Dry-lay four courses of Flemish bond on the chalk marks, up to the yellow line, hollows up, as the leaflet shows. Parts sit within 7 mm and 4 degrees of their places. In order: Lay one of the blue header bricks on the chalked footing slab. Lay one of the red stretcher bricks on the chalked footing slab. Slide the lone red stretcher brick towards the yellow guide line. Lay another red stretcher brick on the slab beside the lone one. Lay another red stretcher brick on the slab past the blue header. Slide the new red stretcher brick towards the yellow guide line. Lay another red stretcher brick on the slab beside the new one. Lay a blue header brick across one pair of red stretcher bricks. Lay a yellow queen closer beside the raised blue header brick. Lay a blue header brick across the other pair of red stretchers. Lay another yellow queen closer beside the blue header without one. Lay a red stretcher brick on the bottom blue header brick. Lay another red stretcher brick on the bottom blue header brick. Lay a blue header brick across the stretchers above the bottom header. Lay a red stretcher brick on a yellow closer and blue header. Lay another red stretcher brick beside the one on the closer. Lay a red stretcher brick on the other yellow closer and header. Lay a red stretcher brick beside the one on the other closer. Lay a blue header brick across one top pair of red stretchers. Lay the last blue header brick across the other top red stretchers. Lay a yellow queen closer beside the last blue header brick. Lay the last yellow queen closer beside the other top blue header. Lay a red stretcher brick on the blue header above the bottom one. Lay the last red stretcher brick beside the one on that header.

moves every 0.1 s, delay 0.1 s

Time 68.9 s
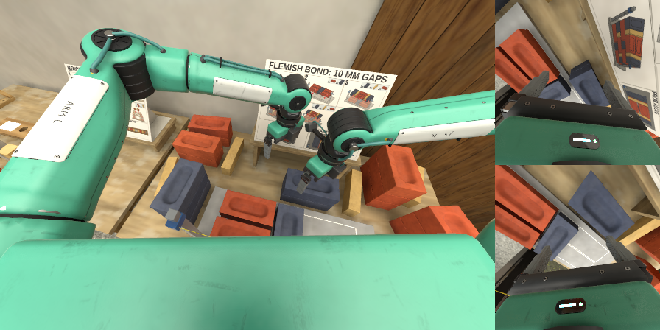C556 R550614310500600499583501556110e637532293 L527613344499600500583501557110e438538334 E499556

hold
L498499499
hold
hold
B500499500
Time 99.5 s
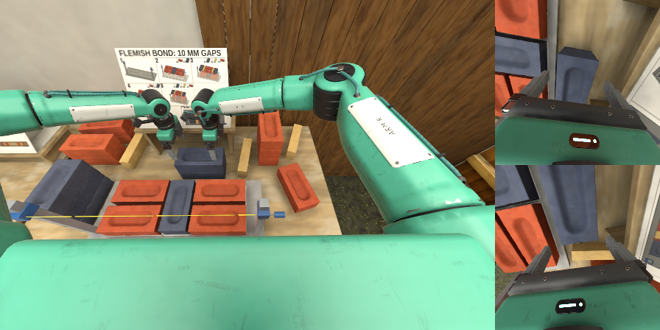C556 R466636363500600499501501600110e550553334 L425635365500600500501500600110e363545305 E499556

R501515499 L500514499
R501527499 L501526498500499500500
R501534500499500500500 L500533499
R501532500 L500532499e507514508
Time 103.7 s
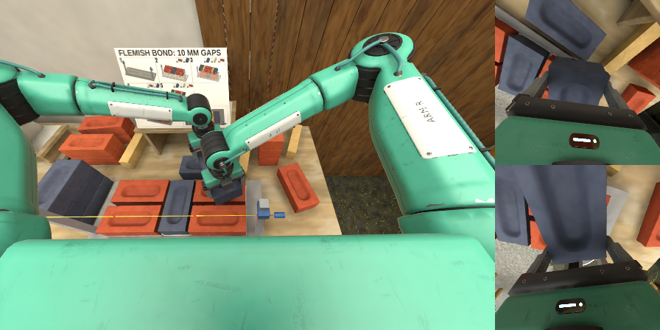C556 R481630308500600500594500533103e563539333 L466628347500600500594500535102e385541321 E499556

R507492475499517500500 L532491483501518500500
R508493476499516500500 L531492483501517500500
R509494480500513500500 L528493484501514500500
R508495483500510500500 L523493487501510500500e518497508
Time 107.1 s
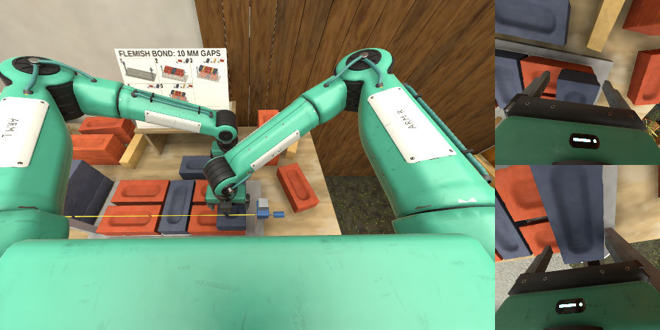C556 R482637301500600499600500498087e562545334 L479634345499600501600501503105e394544327 E499556

R526486535501504500500 L454483514500494500500
R535490536500504500500 L455488502500493500500
R540492538500504500500 L455491493500493500500e463494475
R540492537500504500500 L456493489500494500500
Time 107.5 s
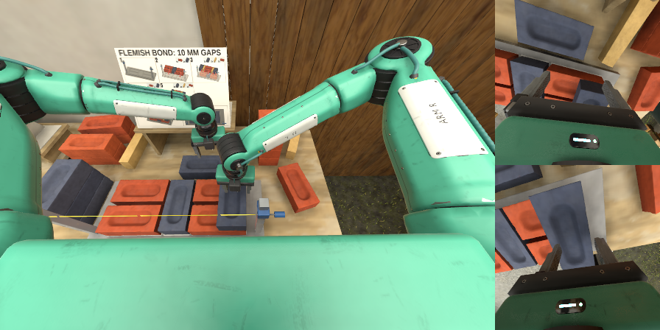C556 R494631315500600499600500492067e581540331 L460628350500600501599500513105e378541317 E499556

R540492537500504500500e544491487 L458494487500494501500
R541493537501503500500 L458495486500494501500
R540493537501503500500 L459495486500494500500
R541493537500504500500 L459495485500494500500e471499468
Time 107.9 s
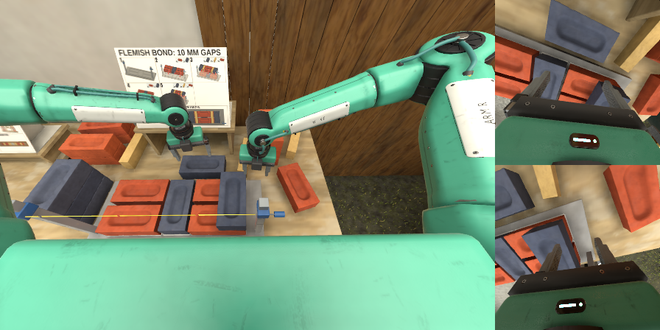C556 R509629329500600500599500488067e595537327 L444626346500600501598500520105e366540308 E499556

R541494537500504499500 L459495485500494500500
R541495537500503499500 L461495485500495501500
R541495538500503500500 L460496485500494501500
R540495537500503500500 L460495485500494500500
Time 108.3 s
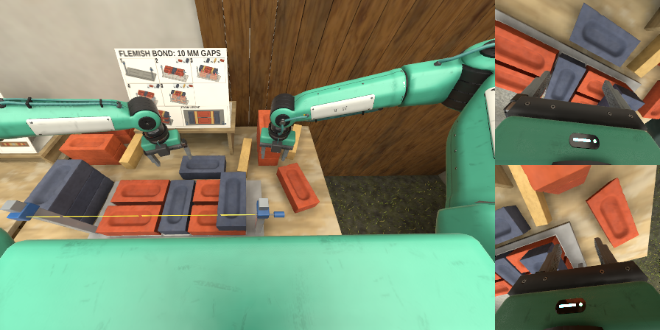C556 R528627347500600499598500482067e612538318 L425625340500600501596500529105e350541289 E499556

R541496537501503500500 L459495485499494500500
R540497537501504500500e514501491 L459495485499495500500e482504462
R539498538501504499500 L460495485500494501500
R538501540500503499500 L459495485500494501500
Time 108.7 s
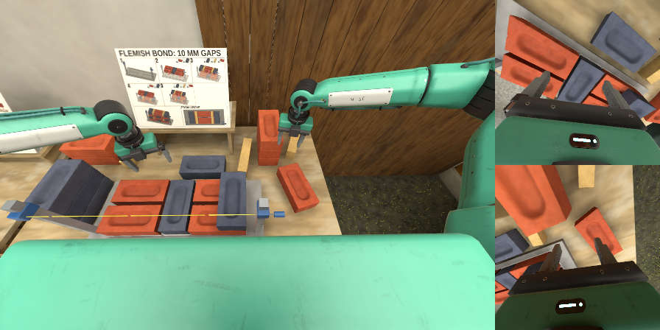C556 R543626360499600499598501478067e618539314 L410624335500600500593500536105e343544275 E499556

R536506540500503500500 L457495484500494501500
R534511542500504500500 L456494485500494500500
R527518542501504500500 L456494484500493500500
R520526542501503500500 L456495485500493501500
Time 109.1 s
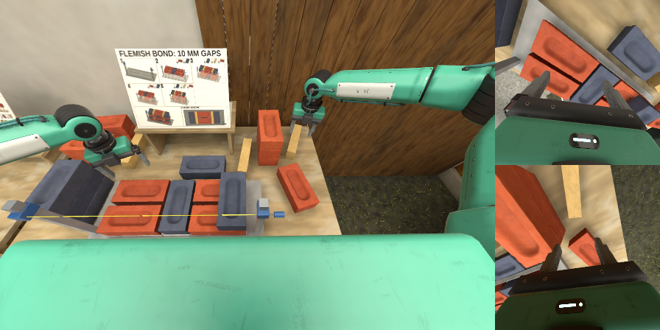C556 R559628377500600499596500473067e619542314 L392622329500600501590500544105e336548257 E499556

R513532540501503500500 L457495485500494501500
R508535539501503500500 L459495485499495501500
R504533534501502499500 L465495487500495500500
R502529528501502499500 L471496489500496500500
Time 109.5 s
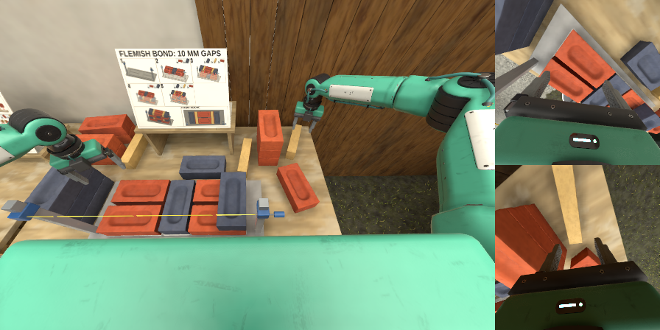C556 R566643396499600499595500468067e608555322 L372620322500600500585500553105e334554237 E499556

R500522520 L478496492500497501500
R500514514501501500500 L486497494500498501500e501505493
R500509509 L492497496500498500500e501505496
R500506505 L495498497
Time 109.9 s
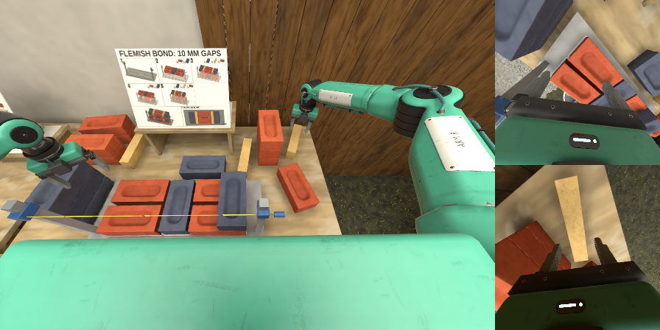C556 R567651404500600499594500466067e600562325 L363619320500600500583500556105e334557231 E499556

R500502502 L497498498
hold
hold
hold
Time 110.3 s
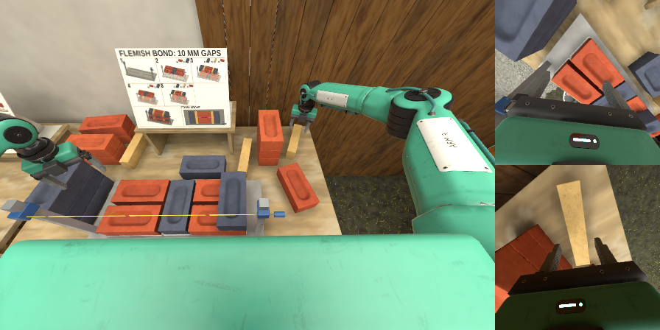C556 R566652406500600499594500466067e599562326 L362619319500600500582500557105e335557231 E499556

R501507499
R500516499500501501500
R500527499
R500533500
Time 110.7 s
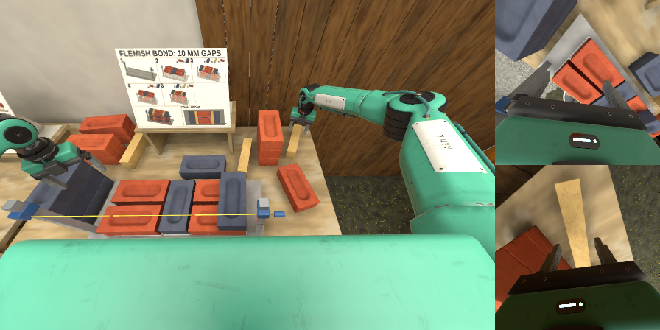C556 R566659406499600499594500466067e597566326 L362619319500600500582500557105e335557231 E499556

R500532498
R501526499
R501517499
R501512499
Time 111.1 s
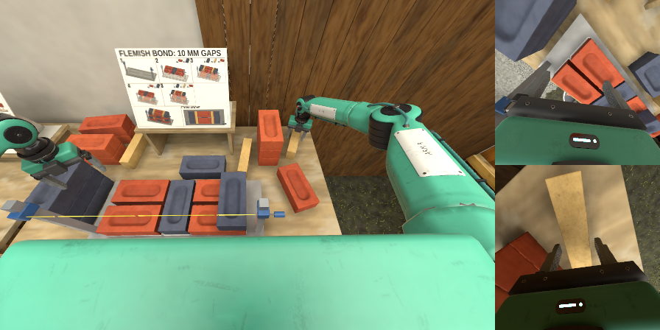C556 R566670406499600499594500466067e594573326 L362619319500600500582500557105e335557231 E499556

hold
hold
hold
R501499498500500500460
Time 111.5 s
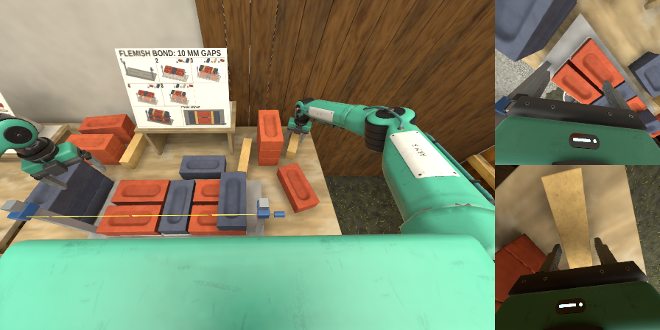C556 R566672406499600499594500466067e592575326 L362619319500600500582500557105e335557231 E499556

R501499498500500500460
R501499499500500500460
R501499499500500500490
R501499499501500500490
R501499499501500500490
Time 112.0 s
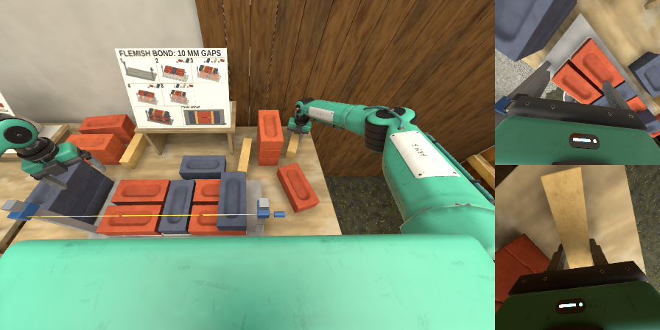C556 R566672406500600499594500466046e592575326 L362619319500600500582500557105e335557231 E499556

hold
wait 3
R500490499
R500479497e507485502
R498462490500499501500e518471500
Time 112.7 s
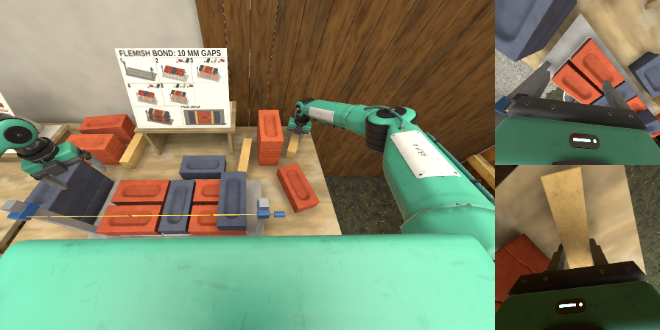C556 R566672405500600499594500466046e593575326 L362619319500600500582500557105e335557230 E499556

R496447481500498501500 L501498497
R493443473500497500500
R491444470501497500500
R490448467500496500500
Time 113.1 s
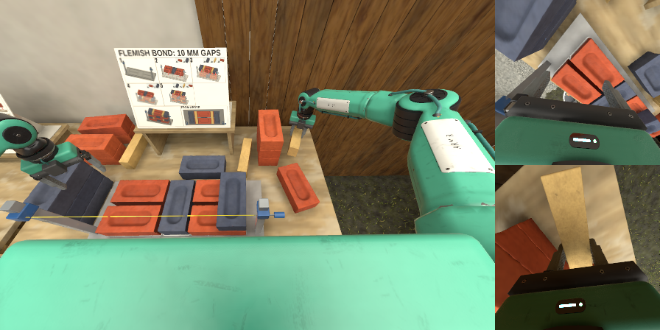C556 R564655399500600499595500468046e604560323 L362619319500600500582500557105e334557230 E499556

R490450466500496501500
R488451464500496501500
R487452464500497500500
R484453463500496500500e512472489
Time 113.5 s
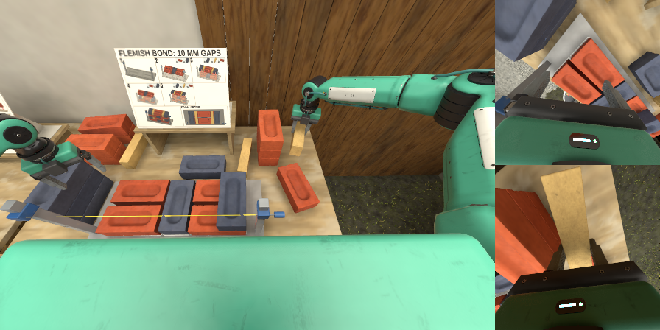C556 R559634383499600500596501474046e617544315 L362619319500600500582500557105e334557230 E499556

R480455462500496500500e508475491
R473462462500496500500e502479495
R466469463500496500500e494483501
R459478465500496500500e486487507
